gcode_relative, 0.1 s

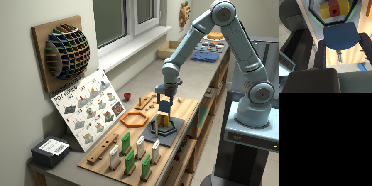R 180 -392 166, 0 1 -100, 1 -100 -1, 57. Base. Camera 1232 -65 784, -80 -38 -45, -42 91 -2

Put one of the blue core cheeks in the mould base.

G91 G1 X3.1 Y1.3 Z-12.7 A0.0 B0.1 C-0.4 S47.5
